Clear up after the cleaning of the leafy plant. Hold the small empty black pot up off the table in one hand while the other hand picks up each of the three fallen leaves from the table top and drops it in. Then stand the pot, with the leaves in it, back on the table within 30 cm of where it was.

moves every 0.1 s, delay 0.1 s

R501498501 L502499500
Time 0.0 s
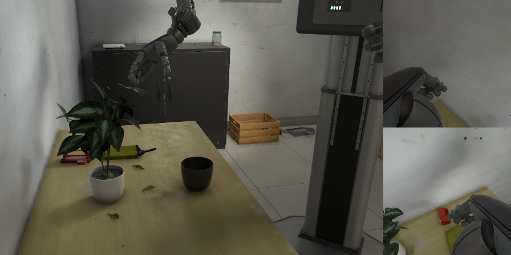C519 R465555545494568427408524530114t518487647i525624648m505625649r485625645l467623622e496470648 L573510394417543536543507590114t518513647i525376648m505376649r485375645l467377622e677552435

R501501501e500505500 L502502500
R501508501e500512500 L502509500e498509500
R502518501e502525502 L502519501e499519501
R502526500e504538504 L501527501e499527503
R501531500e506546507 L501532501e499530504
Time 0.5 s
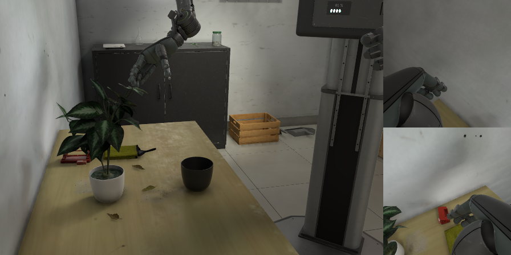C519 R465559545494568427408524530114t518487647i525624648m505625649r485625645l467623622e497473649 L574514394417543536543507590114t518513647i525376648m505376649r485375645l467377622e677555436

R501529500e504541505 L501530500e499529502
R501526501e501531501 L502526500e499527500
R502518501e493510493 L502518500e498523495
Re493501492 L502510500
hold
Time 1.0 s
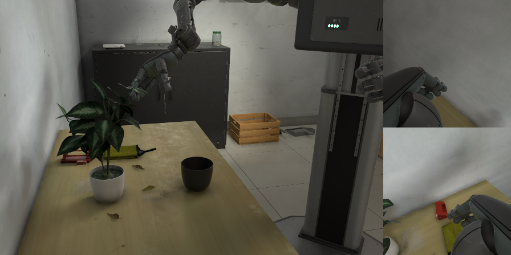C519 R465570545494568427408524530114t518487647i525624648m505625649r485625645l467623622e497486649 L573526394417543536543507590114t518513647i525376648m505376649r485375645l467377622e677567436

hold
hold
hold
R501499501t511506502i500505498m500502500
Rt547535500i502514494m500514498r500506498l500501499
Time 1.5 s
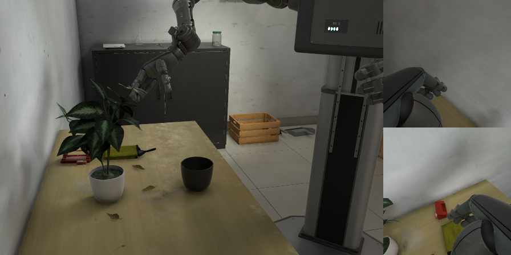C519 R465570545494568427408524530114t520488647i525625648m505625649r485625645l467623622e496486648 L573526394417543536543507590114t518513647i525376648m505376649r485375645l467377622e676568435

Rt569571482i504530483m500532492r498521492l497505497
Rt554597457i506538474m500544482r496528487l491515489
Rt504599444i505535471m501536480r495531482l487521482
Rt480566460i503519482m501522482r497520486
Rt478532479m500511489r498512490
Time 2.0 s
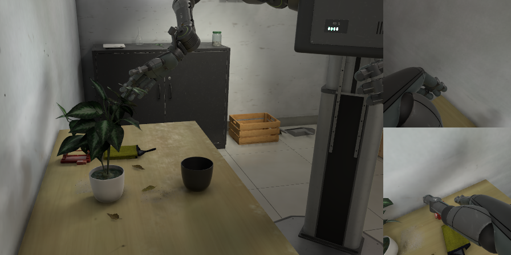C519 R465570545494568427408524530042t580613594i531669618m505677627r480663626l456640609e496486648 L573526394417543536543507590114t518513647i525376648m505376649r485375645l467377622e676568435

Rt488510495i500502497r499510490l497505494
Rt493503500
R504499498t496502500l499503496
R508501493501500501500l499503496
R514504486503499501500t500500499
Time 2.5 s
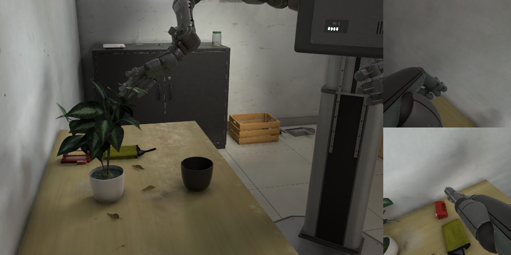C519 R466571544494568427408524530034t567623589i531667620m505682621r479673616l453642606e497489649 L573526394417543536543507590114t518513647i525376648m505376649r485375645l467377622e676568435

R520506479504499502500t499501500
R525508474505498502500
R527509470505498502500
R527510468506497501500t501499500
R525511467506497501500
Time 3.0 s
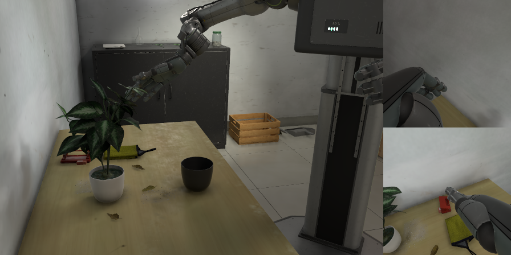C519 R475574534493573432407519530033t566624589i531667620m505682621r479673616l453643606e506527648 L573526394417543536543507590114t518513647i525376648m505376649r485375645l467377622e676568435

R524511466506497501500t501500500
R523512466506498502500t500501500
R522512465507498502500
R522513464508497503500t499500500
R521513462508497503500t499500500
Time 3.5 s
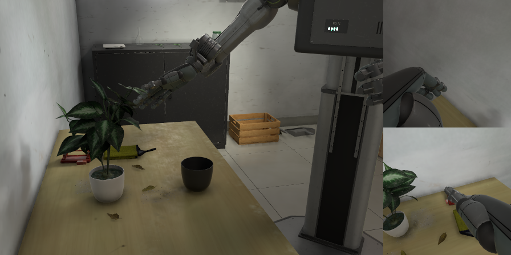C519 R483580520493579439405514528034t568623588i531667620m505682621r479673616l453643606e521565625 L573526394417543536543507590114t518513647i525376648m505376649r485375645l467377622e676568436

R520515460508497503500t494502500
R519516457509497503500t497501500
R518518455510497503500t498501500
R518519451511496503500
R517521448511496503500t502499500
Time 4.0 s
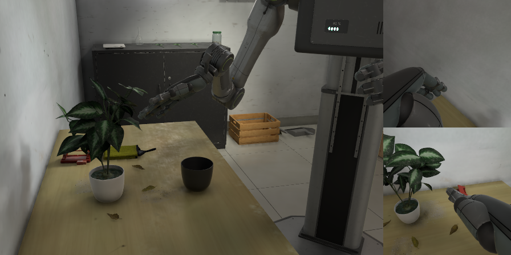C519 R491587503492586450403506525033t564624588i531667620m505682621r479673616l453643606e543588592 L573526394417543536543507590114t518513647i525376648m505376649r485375645l467377622e676568436

R516523444513496504500
R515526439514496505500
R513527435515495505500t501500500
R510529432516495505500
R505530431516494506500
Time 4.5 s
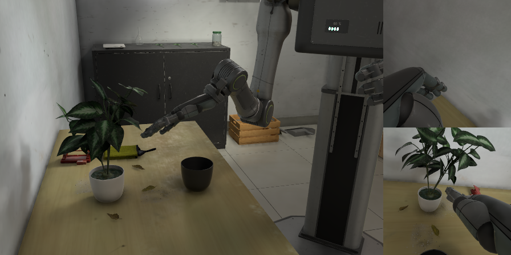C519 R496598479490594467402497519033t566624588i531667620m505682621r479673616l453643606e564592557 L574526394417543536543507590114t518513647i525376648m505376649r485375645l467377622e676568436

R500531432516494506500
R493531434516494506500
R486531438516495506500
R479529443515495506500
R473526451513496505500
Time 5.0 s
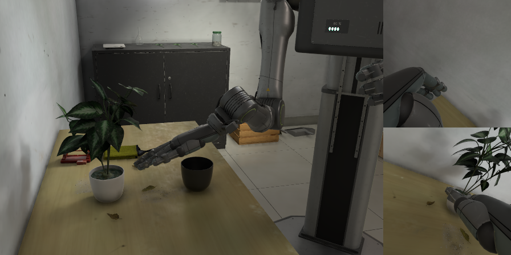C519 R494612452485598490401486509033t566624588i531667620m505682621r479673616l453643606e564585532 L574526394417543536543507590114t518513647i525376648m505376649r485375645l467377622e676568436

R471522462510496504500
R473516473507497503500
R479511484504498503500
R487505493502499502500
R492502499
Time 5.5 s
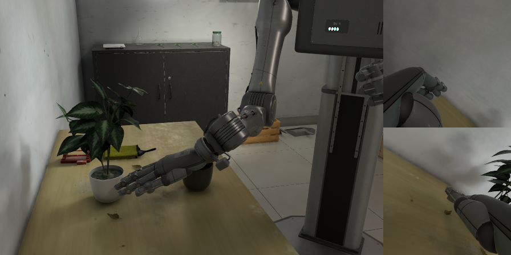C519 R485619440481598501402481502033t566624588i531667620m505682621r479673616l453643606e554577521 L574526394417543536543507590114t518513647i525376648m505376649r485375645l467377622e676568436

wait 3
R500499501
hold
hold
R501498501
hold
hold
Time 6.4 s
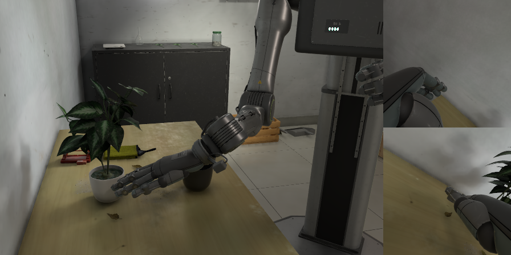C519 R484619440481598500402481502033t566624588i531667620m505682621r479673616l453643606e553577521 L574526394417543536543507590114t518513647i525376648m505376649r485375645l467377622e676568436

hold
R495508500
R489518498
R482529496500501500500
R479536495
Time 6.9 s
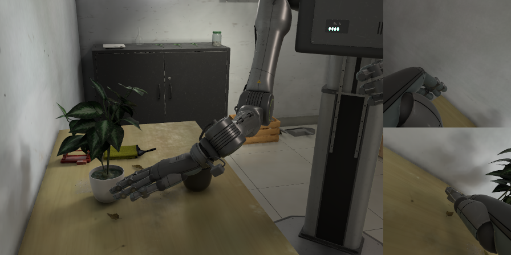C519 R481624440481598501402481502033t566624588i531667620m505682621r479673616l453643606e551576520 L574526394417543536543507590114t518513647i525376648m505376649r485375645l467377622e676568436

R482537496
R488536498
R495528499
R499521501
R500512501499500500500
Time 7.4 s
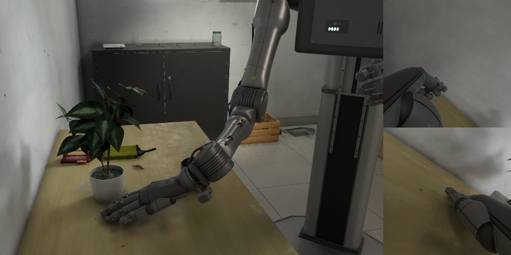C519 R476637438480598501402480503034t566624588i531668619m505683621r479673616l453643606e546573516 L574526394417543536543507590114t518513647i525376648m505376649r485375645l467377622e676568436

Ri501503496
hold
Ri501502497m501498502
Ri501502497m501497503
Ri502501496
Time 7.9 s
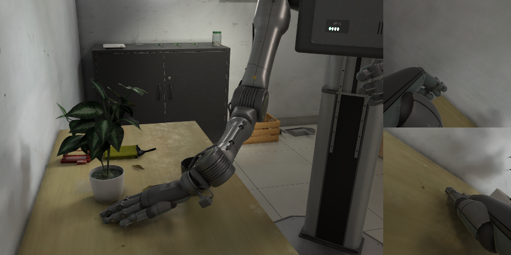C519 R476638438479598500402479503036t566624588i531670616m505684619r479673616l453643606e546572516 L574526394417543536543507590114t518513647i525376648m505376649r485375645l467377622e676568436

R505502500500501497500m501497504
R513501496500503497500i501500497
R526500491500506497500i500500499m500496505
R538500486500508498500i499500502m500494507
R546500482500510498500
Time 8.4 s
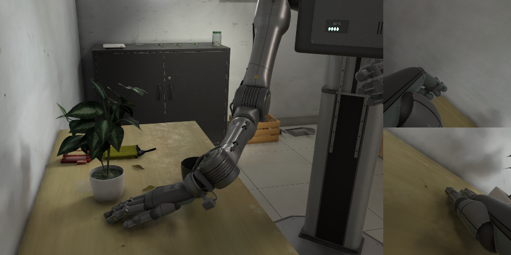C519 R482638436480598501403479509037t566624588i532671613m505685618r479674615l453643606e550571512 L574526394417543536543507590114t518513647i525376648m505376649r485375645l467377622e676568436

R550500480500512498500m500493508
R550500480500512498500r499498501
R548501482500512498500m500493508
R542501485500510498500m500492508r500499501
R533501489500508498500m500492509
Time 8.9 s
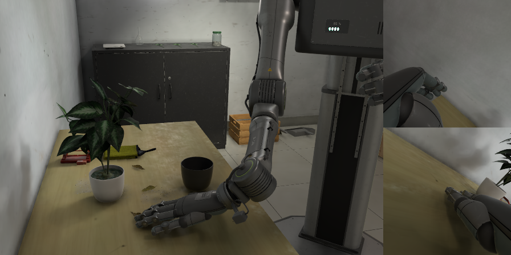C519 R500638428479598505405479524036t566624588i532671615m506684619r478672615l453643606e558561498 L574526394417543536543507590114t518513647i525376648m505376649r485375645l467377622e676568436

R522495493
R513486498m499492509
R506472500
R502459502
R500451502m500501499
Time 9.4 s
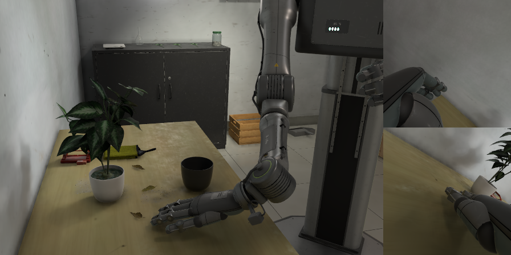C519 R506632425481598505406480528032t566624588i532671615m505676628r479672616l453643606e561560497 L574526394417543536543507590114t518513647i525376648m505376649r485375645l467377622e677568436

R500451503m500505494
R501457503500501499500m500506494
R501464502
R501474501m500502498
R500485501
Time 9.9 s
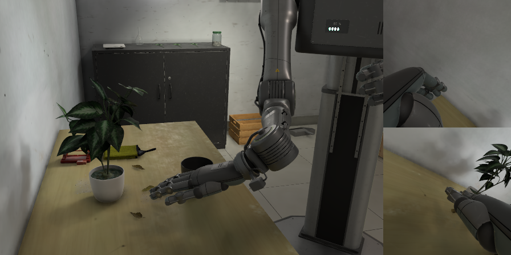C519 R506615426482598505406481529035t566624588i532671615m505683622r479672616l453643606e563564500 L574526394417543536543507590114t518513647i525376648m505376649r485375645l467377622e676568436

hold
hold
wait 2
R494504502499501497500
R487509502497503493500
R479515503496506489500
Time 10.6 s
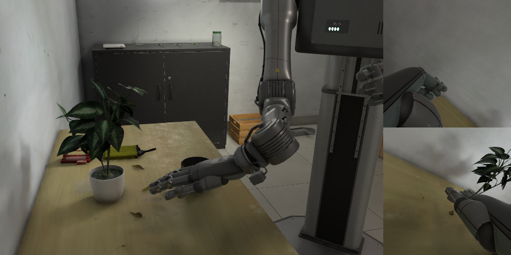C519 R506614426483598505406483529035t566624588i532671615m505683621r479672616l453643606e561563499 L574526394417543536543507590114t518513647i525376648m505376649r485375645l467377622e676568436

R473517504494508486500
R472516505494509485500
R473514505494510485500
R478516505495509488500
R484518504496507491500
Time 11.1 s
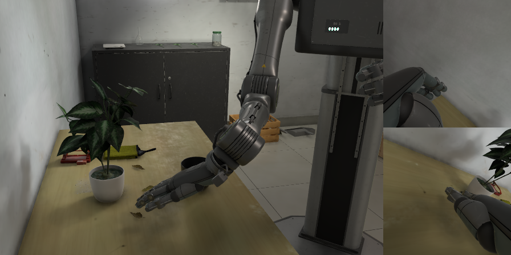C519 R496622426503600499409503541035t566624588i532671615m505683621r479672616l453643606e546558498 L574526394417543536543507590114t518513647i525376648m505376649r485375645l467377622e676568436

R491520504497504494500
R498518502498502497500
R508511500499503499500
R518505497500506500500
R529502495500509500500
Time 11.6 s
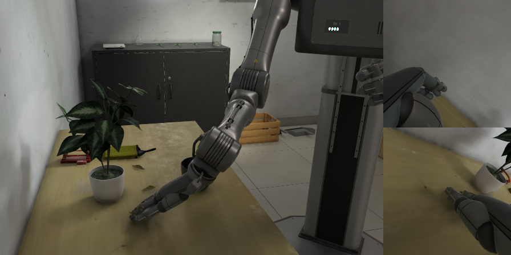C519 R494628426509599495412510546037t566624588i532671615m505686617r479672616l453643606e544555496 L574526394417543536543507590114t518513647i525376648m505376649r485375645l467377622e676568436

R535501493500511500500m500496505
R535501493499511499500m500495506
R531498494499510499500
R521489497m499494507
R512478499m499493508
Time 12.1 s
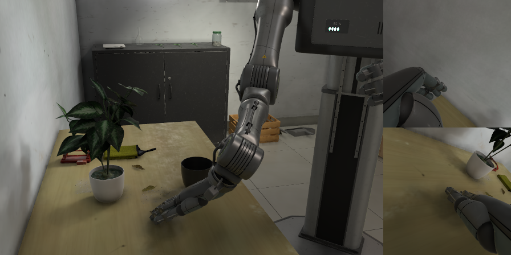C519 R506628423507600494419509558037t566624588i532671615m506685618r479672616l453643606e550551491 L574526394417543536543507590114t518513647i525376648m505376649r485375645l467377622e676568436

R507464500m499494507
R507453498m500499500
R510451495m500503497
R512454493m500504496
R512463492
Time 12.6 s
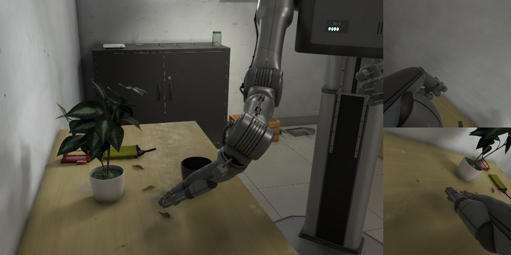C519 R510613422508599493420510560035t566624588i532671615m505681622r479672616l453643606e552553492 L574526394417543536543507590114t518513647i525376648m505376649r485375645l467377622e677568436

R510470493
R506481496
hold
hold
hold
